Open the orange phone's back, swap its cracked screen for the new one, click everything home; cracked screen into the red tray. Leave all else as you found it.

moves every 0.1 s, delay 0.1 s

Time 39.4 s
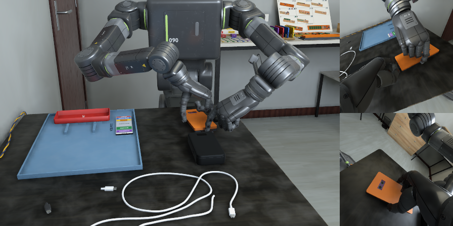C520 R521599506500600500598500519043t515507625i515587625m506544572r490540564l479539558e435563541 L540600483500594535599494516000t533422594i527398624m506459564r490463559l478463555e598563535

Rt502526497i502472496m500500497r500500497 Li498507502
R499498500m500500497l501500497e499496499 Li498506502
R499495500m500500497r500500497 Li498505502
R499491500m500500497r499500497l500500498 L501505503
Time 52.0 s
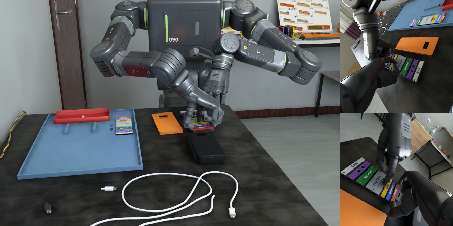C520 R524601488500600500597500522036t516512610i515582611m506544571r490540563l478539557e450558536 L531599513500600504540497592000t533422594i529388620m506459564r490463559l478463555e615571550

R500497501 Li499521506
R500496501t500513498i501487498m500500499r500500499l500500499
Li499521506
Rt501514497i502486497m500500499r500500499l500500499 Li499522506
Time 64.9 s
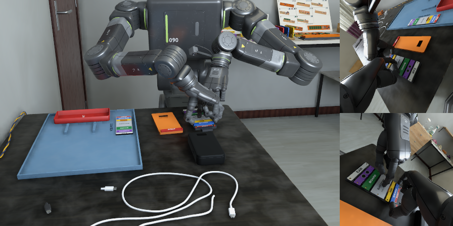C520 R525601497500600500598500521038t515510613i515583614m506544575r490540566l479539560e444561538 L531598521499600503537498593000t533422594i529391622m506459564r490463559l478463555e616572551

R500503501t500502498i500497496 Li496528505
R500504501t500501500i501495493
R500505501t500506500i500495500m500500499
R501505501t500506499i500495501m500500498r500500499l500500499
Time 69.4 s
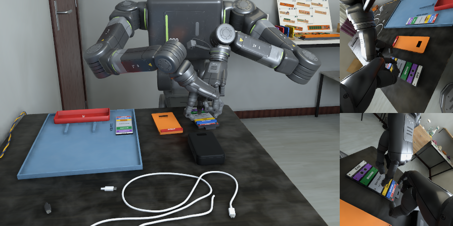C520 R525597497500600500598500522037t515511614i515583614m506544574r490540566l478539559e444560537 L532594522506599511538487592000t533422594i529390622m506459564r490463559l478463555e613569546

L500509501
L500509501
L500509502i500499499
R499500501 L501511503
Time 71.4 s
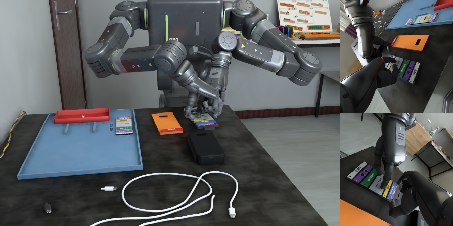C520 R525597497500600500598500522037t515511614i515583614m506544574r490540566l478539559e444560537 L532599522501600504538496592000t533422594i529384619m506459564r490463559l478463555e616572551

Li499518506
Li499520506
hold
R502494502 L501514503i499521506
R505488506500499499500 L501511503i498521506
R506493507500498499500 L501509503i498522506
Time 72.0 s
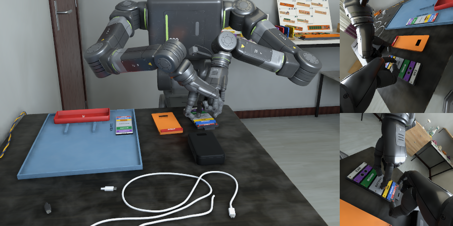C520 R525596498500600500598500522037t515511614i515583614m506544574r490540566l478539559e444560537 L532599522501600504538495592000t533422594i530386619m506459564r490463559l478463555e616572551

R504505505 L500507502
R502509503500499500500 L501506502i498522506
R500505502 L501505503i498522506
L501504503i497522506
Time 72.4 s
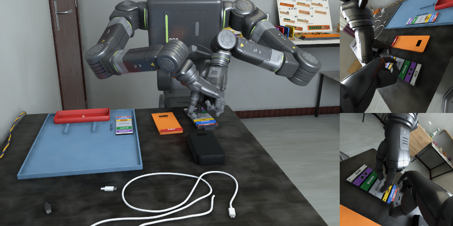C520 R527597499501600500597499524037t515511614i515583614m506544574r490540566l478539559e444560538 L531598521502600507538493592000t533422594i530389620m506459564r490463559l478463555e615572549

L501503503i497521505
L501502503
L501499503
L500494502i498513503
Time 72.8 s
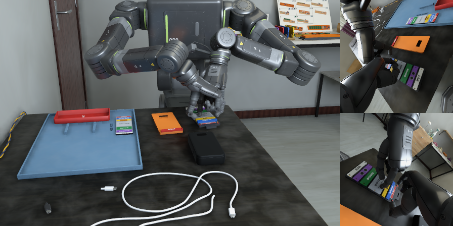C520 R527597500501600500597499524037t515511614i515583614m506544574r490540566l478539559e444561538 L531596521504600509538490592000t533422594i528401624m506459564r490463559l478463555e614571548

L500488502i498509502
L501490505502499499500i500497500e498493494
L503496510501497499500i501486497e502496499
L503504510i502484496
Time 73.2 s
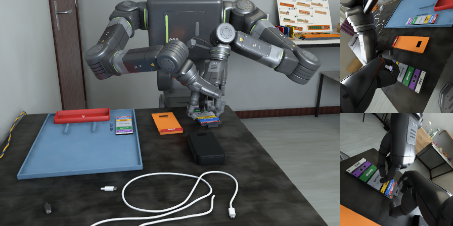C520 R527597500501600500597499524037t515511614i515583614m506544574r490540566l478539559e444561538 L532593523505599512537487592000t533423594i527408626m506459564r490463559l478463555e613569546

L501507506
L500509502i501492497
L500509500
L500509501
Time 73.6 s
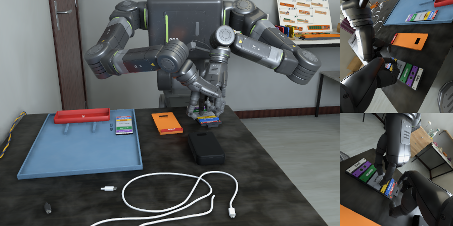C520 R527597500501600500597499524037t515511614i515583614m506544574r490540566l478539559e444560538 L533596524506599512536487592000t533423594i528392622m506459564r490463559l478463555e613570547

L500510503i500498500
L500512504i500499500
L501515504
R499500499 L502517504
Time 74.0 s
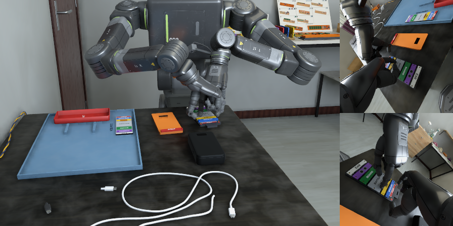C520 R527597500500600500597500524037t515511614i515583614m506544574r490540566l478539559e444560538 L532598525504600509536490593000t533423594i529386620m506459564r490463559l478463555e615571549

L502518505i500505502
L502518504i500506502
Li500510504
Li500512505
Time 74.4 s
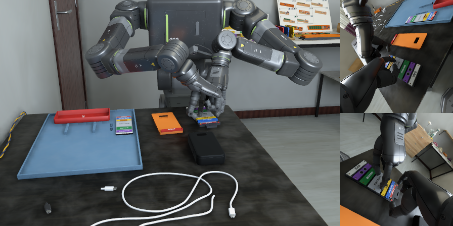C520 R527597500500600500597500524037t515511614i515583614m506544574r490540566l478539559e444560538 L533599526501600505536494593000t533423594i529382617m506459564r490463559l478463555e616572552

R499500499 Li500513506
Li500514506
Li500515506
Li499516506
R500497501 L500514502i499517507
R502491506 L500512501i499518507
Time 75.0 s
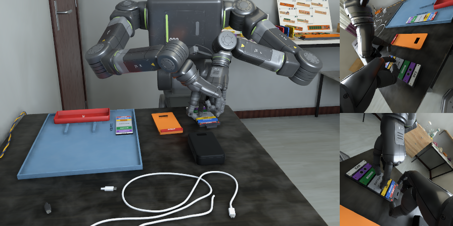C520 R527597500500600500597500524037t515511614i515583614m506544574r490540566l478539559e444561538 L533599525501600505536495593000t533423594i529383618m506459564r490463559l478463555e617572552

R504490509 L500509500i499519507
R504499509 L500508500i499517506
R503508506500501501500 L500506501i499517506
R501508503 L500506502i499517505
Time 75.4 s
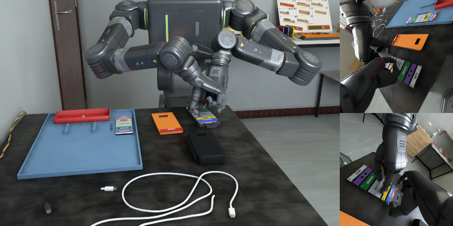C520 R528596503500600500597500524037t515511614i515583614m506544574r490540566l478539559e444560538 L532598524502600506536494593000t533423594i529387620m506459564r490463559l478463555e616572551

R500503501500500500500 L500504502
L500503502i498516505
L500502503i498517505
L501499503i498516504
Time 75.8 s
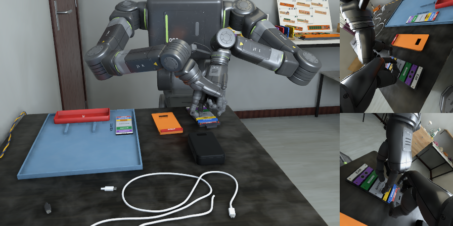C520 R528597503500600500597500523037t515511614i515583614m506544574r490540566l478539559e444561538 L532597524503600509536491593000t533423594i529391622m506459564r490463559l478463555e615571549

L501496503i498514503
L500490502i498513502
L501488504
L505492510i500493499
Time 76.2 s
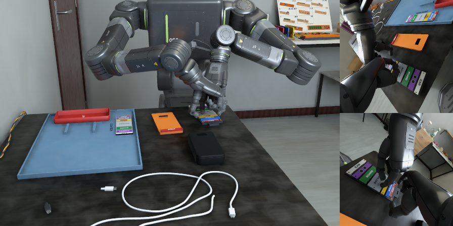C520 R529597503500600500597500523037t515511614i515583614m506544574r490540566l478539559e444561538 L533594524505599511536488593000t533423594i527407625m506459564r490463559l478463555e613570548

L507500514i501489498
L505505510500501500500i501488497
L502508504i501490497
L500509501
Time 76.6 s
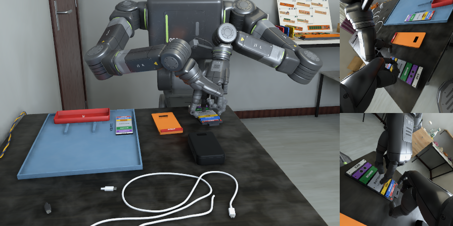C520 R529597503500600500597500523037t515511614i515583614m506544574r490540566l478539559e444561538 L535595528505599512536487592000t533423594i528395623m506459564r490463559l478463555e615570549

L499509501
L499509502
L500511503
L501514503
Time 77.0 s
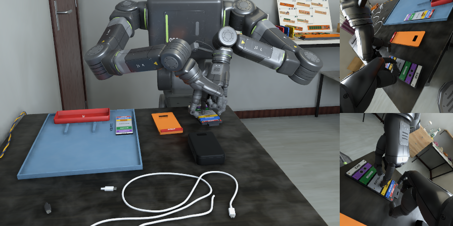C520 R529597503500600500597500523037t515511614i515583614m506544574r490540566l478539559e444561538 L535597528504599510537489592000t533423594i528389621m506459564r490463559l478463555e616571551

L501516504i501501500
L502518504i501503501
L502518504i501505502
Li500509504
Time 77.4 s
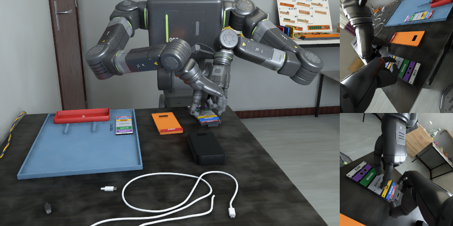C520 R529597504500600500597500523037t515511614i515583614m506544574r490540566l478539559e444561538 L535599529502600506537494593000t533423594i529383618m506459564r490463559l478463555e618572553

Li500511505
Li500513506
Li500514506
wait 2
R501493503 L500512501i501514505
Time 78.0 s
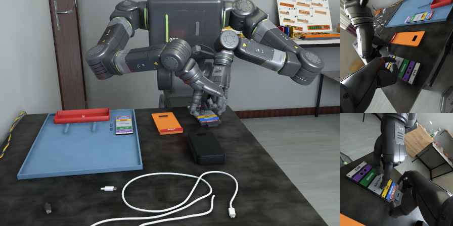C520 R529597504500600500597500523037t515511614i515583614m506544574r490540566l478539559e444561538 L535599529501600504537496593000t533423594i529383618m506459564r490463559l478463555e619573554

R502488506 L500510501
R502495507 L500508500i501515505
R501506505 L500506501i500515505
R500509503 L500505501i500515505
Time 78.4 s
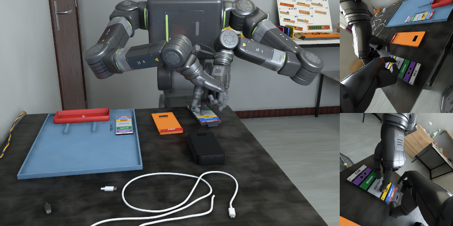C520 R530594505500600500597500523037t515511614i515583614m506544574r490540566l478539559e444561538 L535598528502600506537494593000t533423594i530385619m506459564r490463559l478463555e619573554

L499504501i499515505
R500500501 L499503501i499515505
L500502502i499516505
L500499503i499516505e496495493
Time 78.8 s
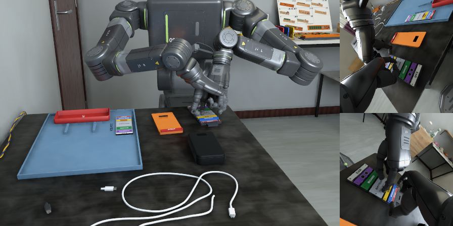C520 R530597506500600500597500523037t515511614i515583614m506544574r490540566l478539559e444562538 L534598527503600508536492593000t533423594i530388620m506459564r490463559l478463555e617572552

L500496503i498515505
L500491502i498512504
L501487502i498509502
L502490506i499498500
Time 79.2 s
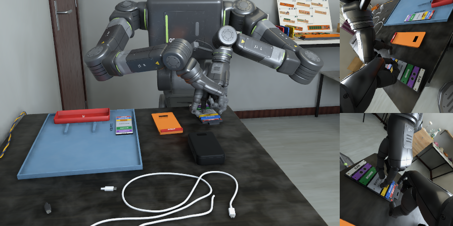C520 R530597506500600500597500523037t515511614i515583614m506544574r490540566l478539559e443562538 L535596528505599511537488592000t533423594i528402625m506459564r490463559l478463555e616570550

L503498511i500491498
L503505509i501490497
L501507505i501493497
L500509501i501493497
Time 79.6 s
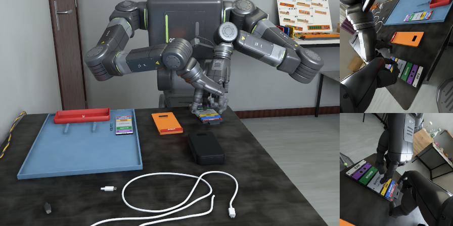C520 R530597506500600500597500523037t515511614i515583614m506544574r490540566l478539559e443562538 L536594531506599512537487592000t533423594i528397624m506459564r490463559l478463555e617570550

L499509501
L500509502
L501510503
L501513503
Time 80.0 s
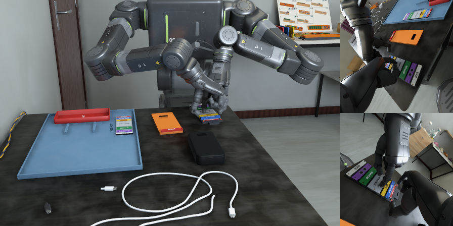C520 R530597506500600500597500523037t515511614i515583614m506544574r490540566l478539559e444562538 L536597531505599511537488592000t533423594i529390621m506459564r490463559l478463555e618571551

L501515503i500501501
L501517504
L502518504i500503502
L502517503
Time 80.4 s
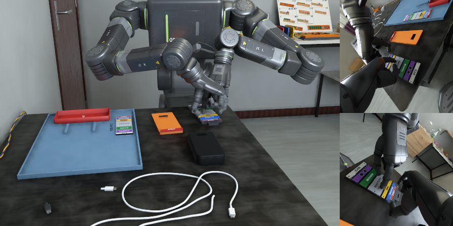C520 R530597506500600500597500523037t515511614i515583614m506544574r490540566l478539559e444562539 L536598532502600507537493593000t533423594i529384619m506459564r490463559l478463555e619572554

L501516502
Li499511505
Li499512506
Li499514506
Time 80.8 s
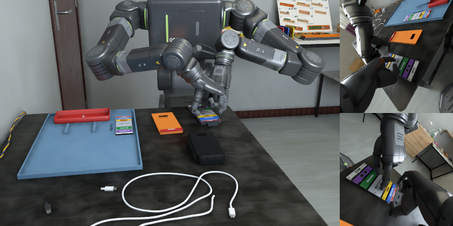C520 R530597506500600500597500523037t515511614i515583614m506544574r490540566l478539559e444562539 L536599532501600505537495593000t533423594i530379617m506459564r490463559l478463555e620573555

Li499515507
Li499517507
R499501501 Li499518507
R500504504501501500500 Li499520508
R500507505 Li499521508
R500508502 Li498523508
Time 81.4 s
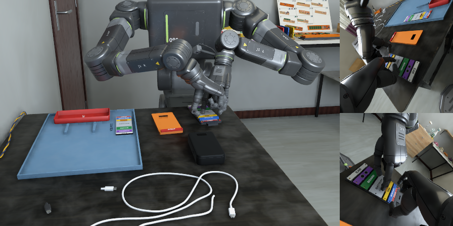C520 R530598507500600501597500523037t515511614i515583614m506544574r490540566l478539559e443563539 L536599532501600505537495593000t533423594i530381617m506459564r490463559l478463555e620573555

R499508500 Li498523508
R499506500 Li498525508
R500504500 Li498526508
R500503500 Li498528508
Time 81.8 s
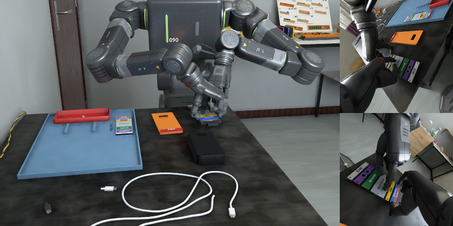C520 R530601508500600501597500522038t515511614i515583614m506544574r490540566l478539559e443564539 L536599531501600504537496593000t533423594i530382618m506459564r490463559l478463555e620573555

R499503500t500506499i500494499m500500499r500500499e498498500 Li497529508
R499504500m500500498r500500498l501501499 Li497530508
R499505500 Li497531508
R499506500500500500500m500500498l500500498 Li496532508
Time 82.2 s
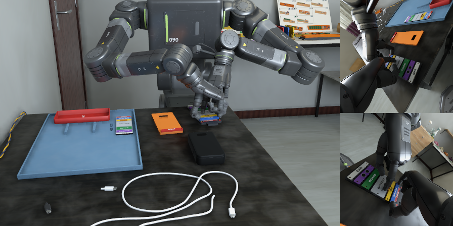C520 R530601508500600501597500523036t515512613i515581613m506544573r490540565l479539559e443564539 L536599531501600504537496593000t533423594i530384618m506459564r490463559l478463555e620572555

R499507500l500500499 Li496533508
R499508500r500501499 Li497532507
R499507500 Li497533507
R499505500
R499503500 Li496533507
R499501500 Li496534507
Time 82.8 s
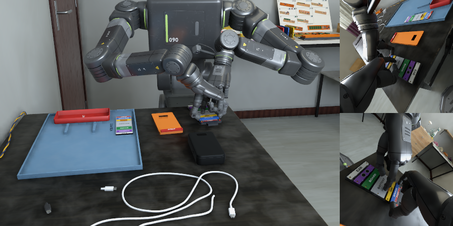C520 R530601508501600500597499522037t515511612i515581613m506544572r490541564l479539558e443564540 L536599531501600504536496593000t533423594i530385619m506459564r490463559l478463555e620573555

R499500500
R499499500 Li496535507
R499498500
Rt500506499i501494499m500500499
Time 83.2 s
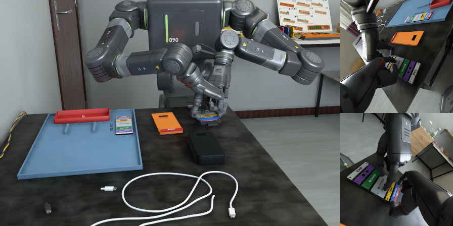C520 R530601508500600501597500523035t515512613i515581614m506544572r490541563l479539558e443564539 L535599531501600504537496593000t533423594i530385619m506459564r490463559l478463555e620573555

R500498500t500506499r500500499l500500499
Rt500507498i501492498
Rt500508499m500500499
Ri501491498 Li496534507
Rt500510498i501490497r500500499
hold
Rt500511498i501488497l501500499
Rt501512498m500500499
Rt501513498i502487497
Li495534507
Rt501515497i502485496r500501499l500501499
hold
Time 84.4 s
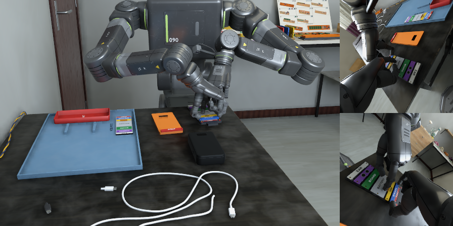C520 R530601508500600501597500523035t516513613i515581614m506544569r490541561l479540555e443564539 L535599531501600504537496593000t533423594i529385619m506459564r490463559l478463555e620572555

Rt500516496i502483495m500500499
hold
Rt500518496i502482495
hold
Rt501520495i503480494m500500499r500500499
hold
Rt501521495i503479494l500500499
Rt501522495i503478493
hold
Rt501523494i503477492m500500499r500500499
Li496533507
R499497500t501525493i503475491
hold
R500496500t502526493i504474491r500501499l501500499
Rt502527492i504473490
